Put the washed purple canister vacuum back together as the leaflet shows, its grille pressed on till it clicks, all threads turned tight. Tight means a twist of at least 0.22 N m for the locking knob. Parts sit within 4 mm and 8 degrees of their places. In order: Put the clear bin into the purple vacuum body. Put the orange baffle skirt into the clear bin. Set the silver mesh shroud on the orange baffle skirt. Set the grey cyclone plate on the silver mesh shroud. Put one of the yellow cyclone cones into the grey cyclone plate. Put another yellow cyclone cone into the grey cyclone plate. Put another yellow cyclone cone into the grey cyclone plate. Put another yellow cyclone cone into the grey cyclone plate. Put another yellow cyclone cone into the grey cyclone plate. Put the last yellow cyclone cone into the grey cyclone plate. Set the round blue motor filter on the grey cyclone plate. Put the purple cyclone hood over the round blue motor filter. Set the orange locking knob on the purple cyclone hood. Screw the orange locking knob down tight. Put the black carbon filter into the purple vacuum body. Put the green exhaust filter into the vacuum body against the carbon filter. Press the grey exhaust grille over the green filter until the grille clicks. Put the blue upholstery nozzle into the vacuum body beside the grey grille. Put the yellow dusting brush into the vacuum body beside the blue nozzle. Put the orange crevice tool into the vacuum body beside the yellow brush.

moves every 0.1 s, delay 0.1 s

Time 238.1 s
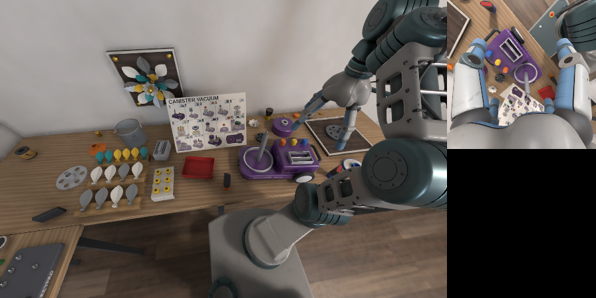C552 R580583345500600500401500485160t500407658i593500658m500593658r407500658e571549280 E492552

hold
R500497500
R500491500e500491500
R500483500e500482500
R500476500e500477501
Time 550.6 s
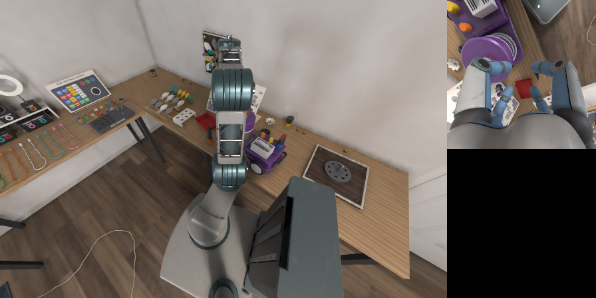C552 R504618409500600500406500535059t500461657i539500658m500539657r461500658e505550337 E431552

R500500500 B485499529
B489499521
B494499514
R501500500 B497499508
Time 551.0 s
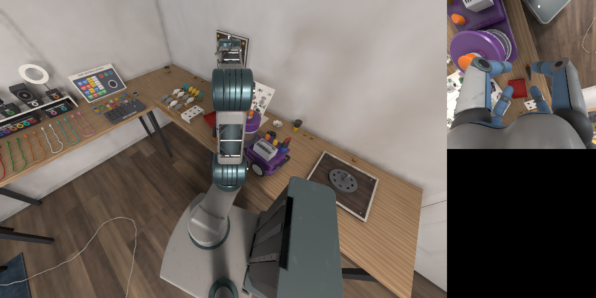C552 R504618409500600500406500535059t500461657i539500658m500539657r461500658e504550337 E431552

B496499500
B488499489
B478499476
B467500461
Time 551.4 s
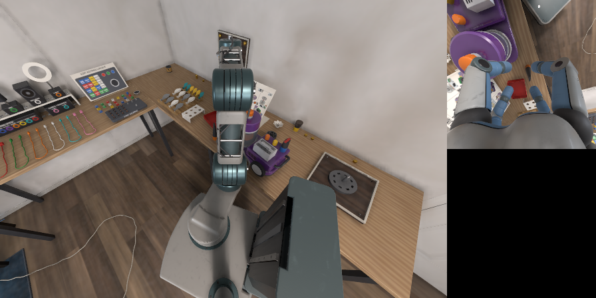C552 R505618409500600500407500536059t500461657i539500658m500539657r461500658e507550336 E431552

B459501448
R502499500 B451502439
R502499500 B444503433
B439505428
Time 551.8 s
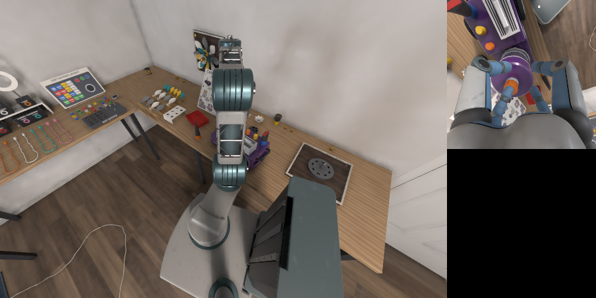C552 R505618409500600500407500536059t500461657i539500658m500539657r461500658e510550336 E431552

B435505424
R500500499500501500500 B433506424
R500500499 B432506426
B433506428
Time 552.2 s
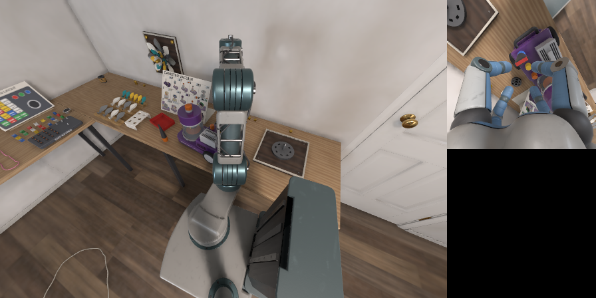C552 R505618409500600500407500536059t500461657i539500658m500539657r461500658e510550336 E431552

B436506433
B441505438
B446505446
B453504455
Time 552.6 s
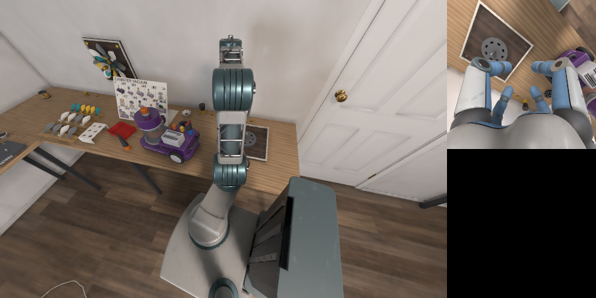C552 R505618409500600500407500536059t500461657i539500658m500539657r461500658e508550336 E431552

R498500500 B462503464
R497500500 B472502475
B481502484
R497500500500499500500 B491502492
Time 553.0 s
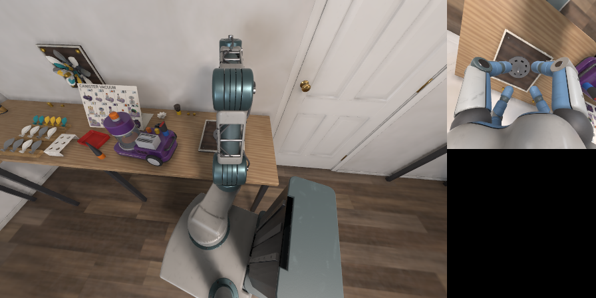C552 R505618409500600500407500536059t500461657i539500658m500539657r461500658e505550337 E431552

B498502491
B501502477
R501500500 B501502457
R504500500500501500500 B500502441
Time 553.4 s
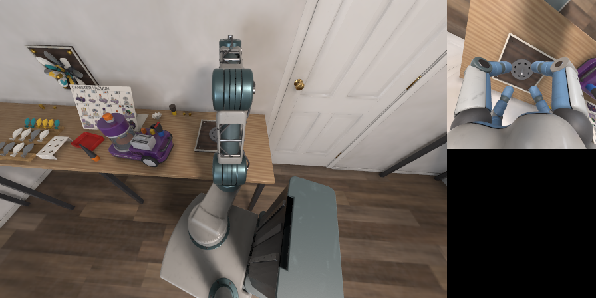C552 R505618409500600500406500535059t500461657i539500658m500539657r461500658e506550337 E431552

B500502434
B500502435
B501502442
R500499499 B501502453
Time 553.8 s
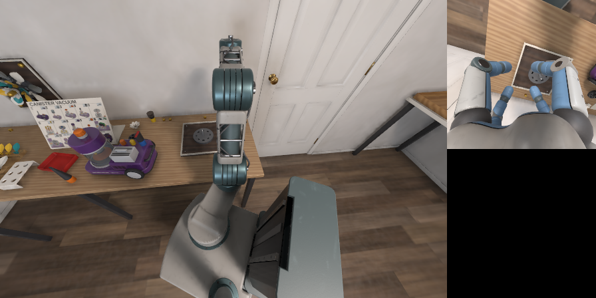C552 R505618409500600500407500536059t500461657i539500658m500539657r461500658e506550337 E431552

B501502468
R499500500 B501502485
R498500500 B506502494
B516502488
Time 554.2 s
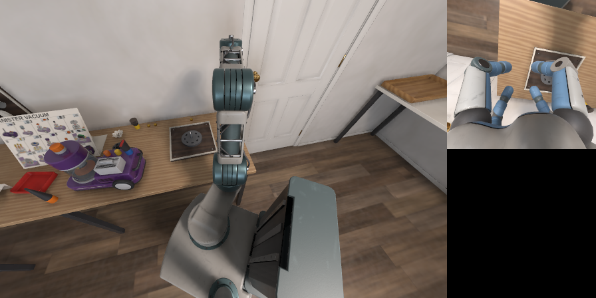C552 R505618409500600500407500536059t500461657i539500658m500539657r461500658e504550337 E431552

B528501472
R499501501 B539500452
B548498440
R501500500 B556497433
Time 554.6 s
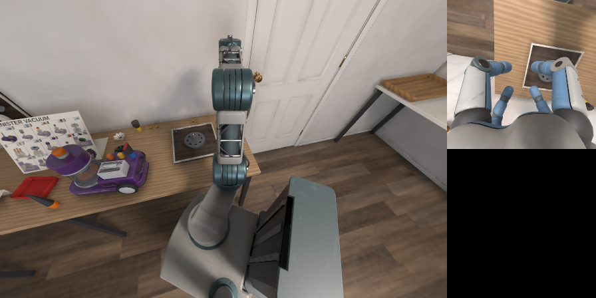C552 R505618409500600500407500536059t500461657i539500658m500539657r461500658e503550338 E431552

B561495430
B564494429
B564494432
B563494438
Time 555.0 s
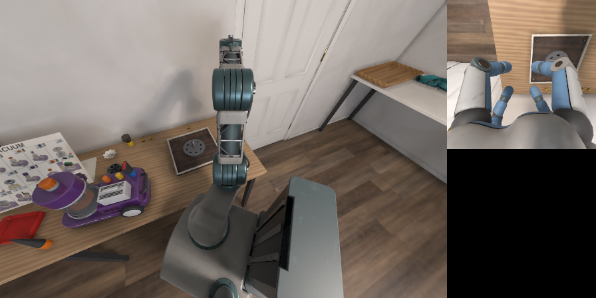C552 R505617409500600500407500536059t500461657i539500658m500539657r461500658e503550338 E431552

B558494444
B551495452
R501500500 B542496463
B531496474
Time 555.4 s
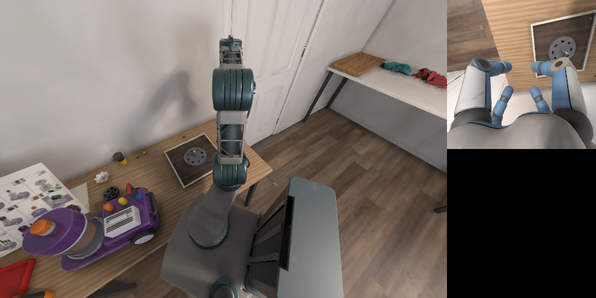C552 R505618409500600500407500536059t500461657i539500658m500539657r461500658e504550338 E431552

R500500500 B519497485
R500499500 B508497498
hold
R500500499
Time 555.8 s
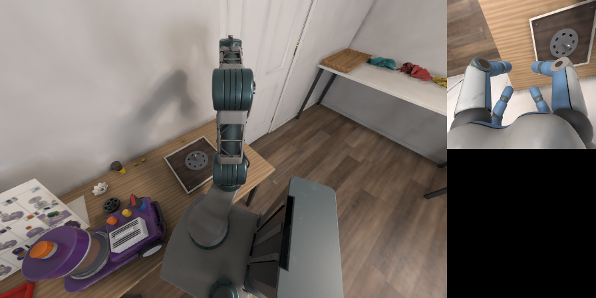C552 R505617409500600500407500536059t500461657i539500658m500539657r461500658e505550337 E431552

hold
hold
B500500500
E509500
E532500
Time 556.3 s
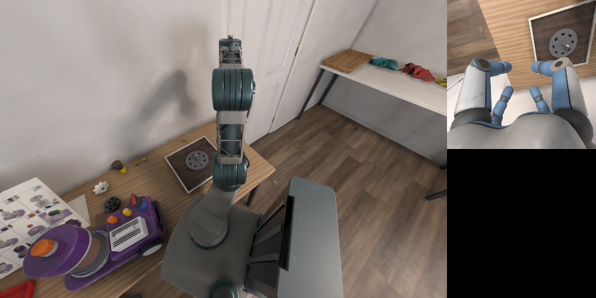C552 R505618409500600500407500536059t500461657i539500658m500539657r461500658e505550337 E431552

E565500
E598500
E624500
E637500
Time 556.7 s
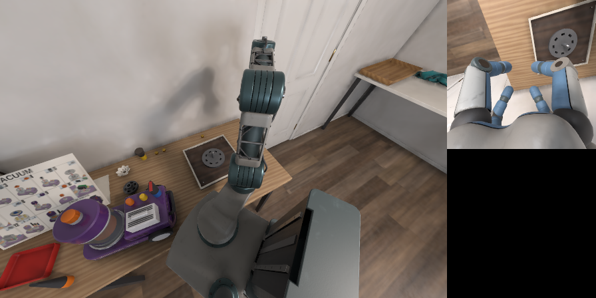C552 R555618400500600500421500561059t500461657i539500658m500539657r461500658e534550331 E448552

E635500
E619500
E591500
E555500
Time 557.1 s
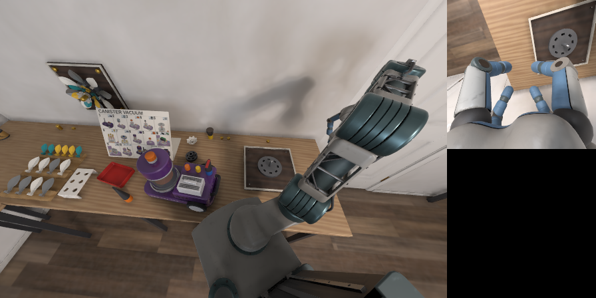C552 R635618345500600500466500594059t500461657i539500658m500539657r461500658e580550298 E480552

hold
hold
hold
hold
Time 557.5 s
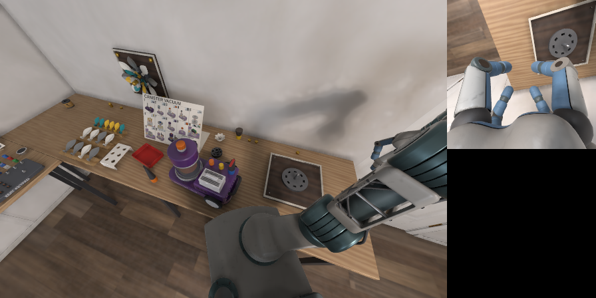C552 R649618326500600500479500598059t500461657i539500658m500539657r461500658e588550287 E488552

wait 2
R495500505
R488501510
R477504520
R468507528
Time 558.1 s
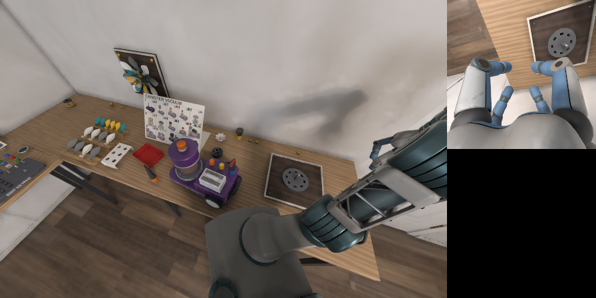C552 R646618329500600500479500598059t500461657i539500658m500539657r461500658e586549288 E488552

R461510535500499500500
R456513538501498499500
R454514540503497498500
R453514540504497498500
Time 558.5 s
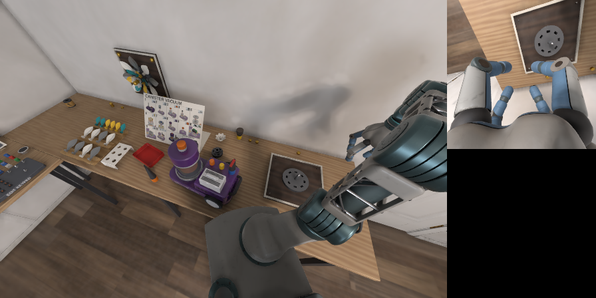C552 R629623344501600501478500597059t500461657i539500658m500539657r461500658e578548291 E488552

R453514540505497497500
R454514540506496496500
R454513540507496496500
R454514539507496496500e491500508
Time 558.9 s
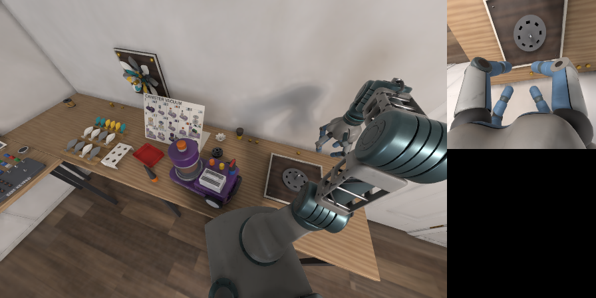C552 R609629361507599508473494596059t500461657i539500658m500539657r461500658e572548294 E488552

R454515539506496496500
R454516539506496497500
R454517539507496497500
R455517539507496496500
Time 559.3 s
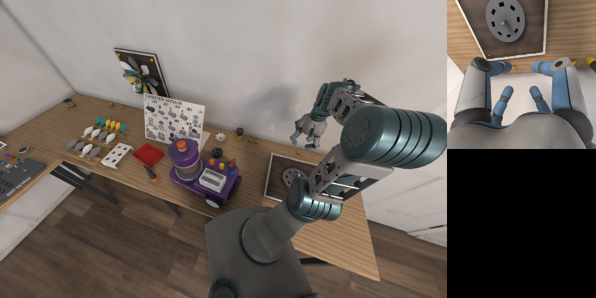C552 R590635378511598517467487593059t500461657i539500658m500539657r461500658e568548301 E488552

R455518539506496497500
R455519539505496498500
R455519539504496498500
R455518539502496499500
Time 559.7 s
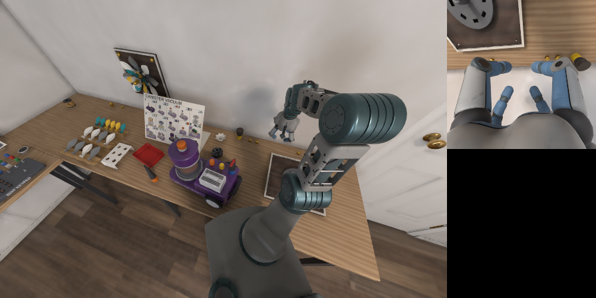C552 R571643394514596526461481590059t500461657i539500658m500539657r461500658e561549315 E488552

R455519539501496500500
R456519539501496500500
R456519539501496500500
R456519539
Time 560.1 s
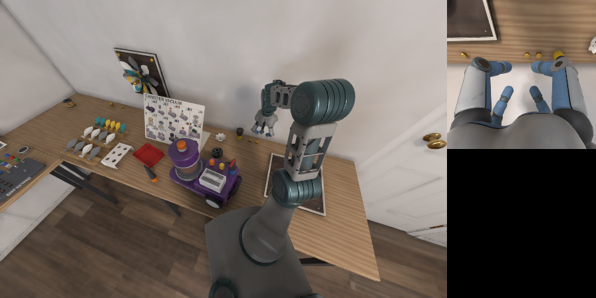C552 R552651411513595527456481588059t500461657i539500658m500539657r461500658e550553334 E488552

R456519539501498500500
R458519537
R464517532
R472515526
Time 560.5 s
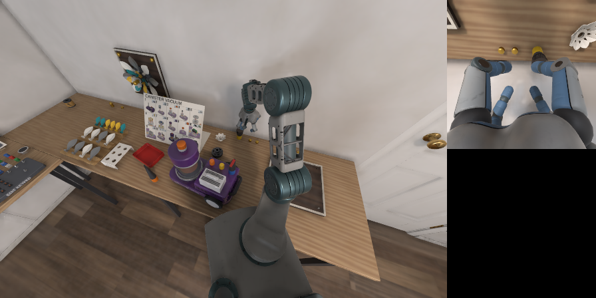C552 R533659426513595528454481587059t500461657i539500658m500539657r461500658e538562350 E488552

R483513516500499500500
R493513507
R499509501e502506503
R500504500
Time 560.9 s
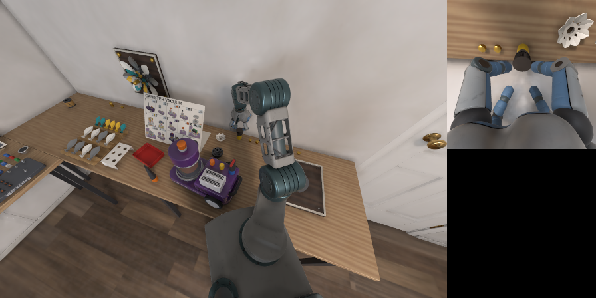C552 R527665432513595528453481586059t500461657i539500658m500539657r461500658e534566355 E488552

hold
hold
R500508499
R501516499
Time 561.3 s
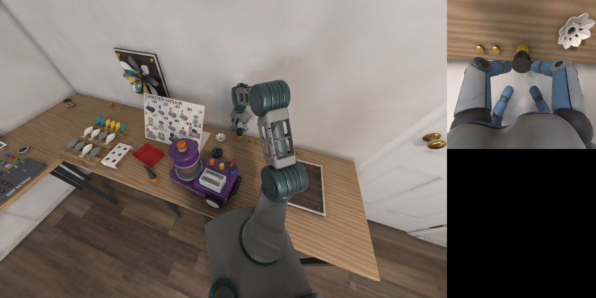C552 R527666432512595528453481586059t500461657i539500658m500539657r461500658e534567355 E488552

R501525499
R500528500
R500524500
R500516500
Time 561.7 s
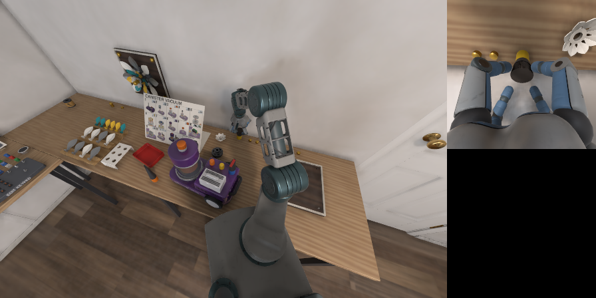C552 R527676432513595528453481586059t500461657i539500658m500539657r461500658e533571359 E488552

R500508499
hold
hold
hold
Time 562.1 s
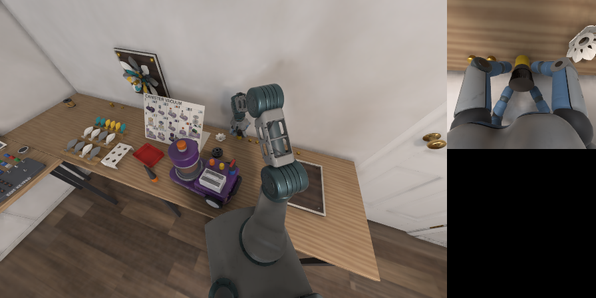C552 R527679432512595528453481586059t500461657i539500658m500539657r461500658e533572360 E488552

Rt500504500i495500500m500496500r505500500
hold
Rt500504500i495500500m500496500r505500500
Rt500504500i495500500m500496500r505500500
Rt500504500i495500500m500496500r505500500
